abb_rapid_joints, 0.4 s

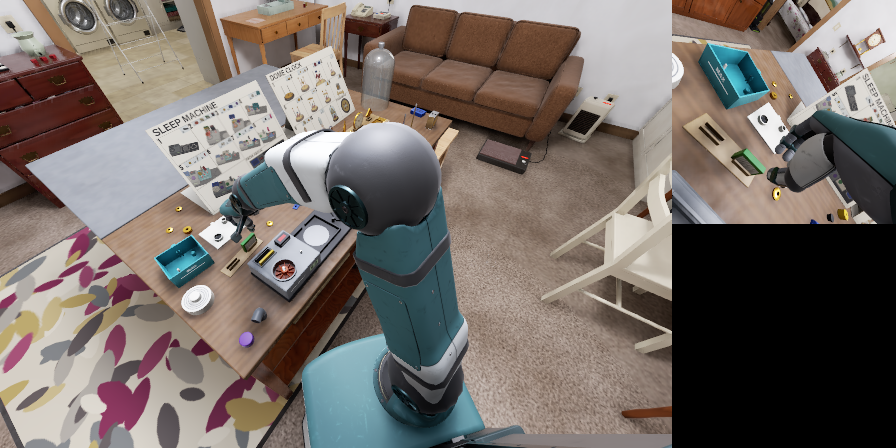R joints -33 18 113 11 -18, 516 302 89, 14 -13 -98, 68 74 0, 22, tips 15 28 124, 22 66 125, 4 65 125. Torso joints 485. Base. Head -13 51. Camera 14 156 652, 62 -14 -77, -23 -97 0
MoveAbsJ [-33.1,17.6,113.3,10.7,-18.1], vmax, fine, tool0;
g_MoveTo 21.9;
Set_thumb [14.8,28.4,124.3];
Set_index [21.6,65.7,125.5];
Set_middle [4.2,65.0,125.3];
Set_torso [485.0];
Set_base [0.0,0.0,0.0];
Set_head [-13.1,50.6];

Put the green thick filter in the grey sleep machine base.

MoveAbsJ [-33.3,17.9,113.9,9.8,-17.9], vmax, fine, tool0;
g_MoveTo 21.5;
Set_thumb [14.9,28.4,124.3];
Set_index [21.6,65.8,125.5];
